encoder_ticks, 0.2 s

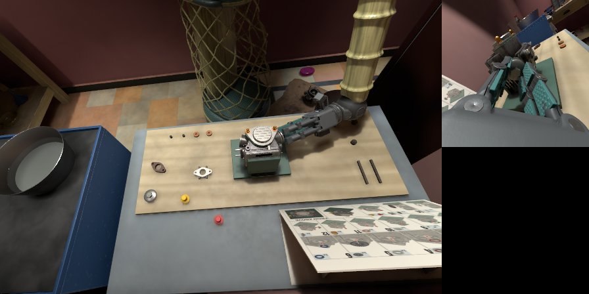R joints 102 -3 -11 86 -62 -88 31, 664 -491 103, -42 -91 0, -57 27 -78, 25. Torso joints 742. Camera 785 -843 670, -39 29 -87, 74 67 -10
3211,2009,1926,3021,1344,1051,2398,25,742

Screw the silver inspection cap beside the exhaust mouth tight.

3214,2041,1963,3020,1309,1019,2120,25,744
